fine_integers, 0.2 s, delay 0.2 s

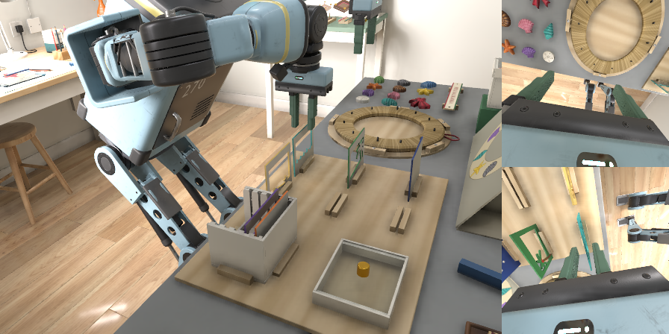R 440 -106 117, 0 0 -100, -100 0 0, 26. L 469 250 211, 0 0 -100, 0 -100 0, 110. Base. Camera 764 -897 474, -44 76 -48, 88 48 -5
44028,-10583,11658,-22233,22181,17,2639,46923,24952,21096,31412,24,-2,11000,0,0,0

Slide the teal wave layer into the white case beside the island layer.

44410,-10573,10272,-22236,22168,35,2639,46926,24942,21093,31413,23,-3,11000,0,1,0
